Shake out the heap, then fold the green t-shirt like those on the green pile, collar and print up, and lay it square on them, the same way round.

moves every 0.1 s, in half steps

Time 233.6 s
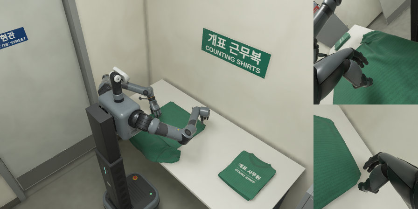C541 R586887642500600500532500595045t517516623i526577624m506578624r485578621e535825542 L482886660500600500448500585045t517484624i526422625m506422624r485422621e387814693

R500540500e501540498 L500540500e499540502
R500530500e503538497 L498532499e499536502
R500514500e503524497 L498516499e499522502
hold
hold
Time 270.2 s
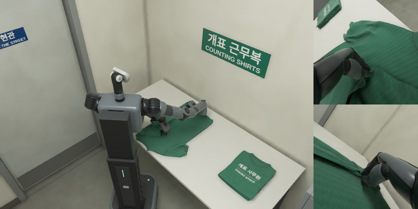C541 R560909711471582550458442570000t516535624i524551625m506551626r487547621e539840613 L498909627474594522429466561000t515462625i524448625m506449624r487452621e413829657

hold
hold
R500500500
hold
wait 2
R500500500
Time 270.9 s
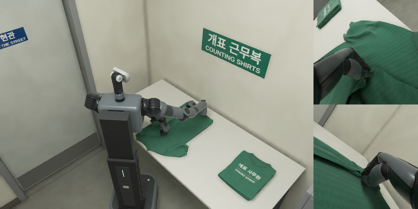C541 R560908711471582549458443570000t516535624i524551625m506551626r487547621e540840612 L498909627474594522429466561000t515462625i524448625m506449624r487452621e413829657

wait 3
Lt505466484i498520491m500508496
Rt503524490i499488494m500493495r500503500 Lt504475489i499513494m500504497r500497500
Rt501510497i500500499m500502498r499507500 Lt502492496i500501498m500497499r499493500
Rt500500499i501509500m500507498r499510500 Lt501503499i501492500m500493500r499490500
Rt500498500i501509501m500507499 Lt501505499i501491500m500493500r499493500
Rt500497500i501506499m500505499r499506500 Lt501506500i501494499m500494501r500495500
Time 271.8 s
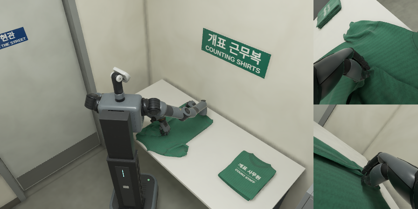C541 R560909711471582549458443570005t517536623i525559625m506557624r487556621e540840612 L498909627474594522429466561004t516462623i525442625m506443624r487443621e413829657

Ri500502499 Li500499499m500497500
Ri500499499m500500501 Lt500501500m500500501
Rt500496500i500502500m500503500r500504500 Lt500504500i500497500m500497500r500495500
Rt500495500m500503500
hold
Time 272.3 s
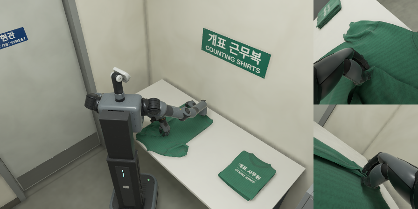C541 R560909711471582549458443570012t517533623i525562625m506562624r486562621e540840612 L498909627474594522429466561014t517468623i525438624m506438624r486438621e413829657

Lt500501500
Rt500494501i500503500m500503500r500503500 Lt500504500i500497500m500496500r500496500
Rt500492501i500504500m500504500r500504500 Li500496500m500496500
Rt500491501
Rt500491501
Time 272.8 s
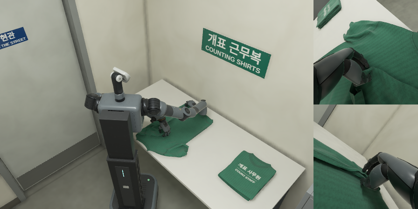C541 R560908711471582550458443570021t517529623i525566625m506566624r486566621e540840612 L498909627474594522429466561023t517473623i525433624m506434624r486433621e413829657

Rt500490501i500502500m500502500r500502500 Lt500502500i500498500m500498500r500498500
hold
Rt500491501 Lr500499500
Rt499491501
R502504496t499491501 L500498500500502500500
R508498488t499491501 L503484500499502498500
R515488481t499489501i500502500m500502500r500502500 L506468498496500495500t500502500i500498500m500498500r500498500
